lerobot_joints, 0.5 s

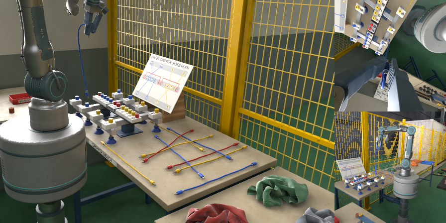R joints -36 -12 108 16 81 -81, 273 259 1391, -11 26 -96, -91 -42 -1, 11. Torso joints 296. Base. Camera -146 -1365 1599, 44 83 -34, 89 -46 4
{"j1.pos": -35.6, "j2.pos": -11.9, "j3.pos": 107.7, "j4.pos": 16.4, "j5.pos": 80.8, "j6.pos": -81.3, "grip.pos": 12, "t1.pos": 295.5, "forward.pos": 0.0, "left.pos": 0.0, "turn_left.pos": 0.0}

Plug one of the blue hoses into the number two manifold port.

{"j1.pos": -55.2, "j2.pos": 5.0, "j3.pos": 92.3, "j4.pos": 17.6, "j5.pos": 83.4, "j6.pos": -93.2, "grip.pos": 0, "t1.pos": 295.5, "forward.pos": 0.0, "left.pos": 0.0, "turn_left.pos": 0.0}
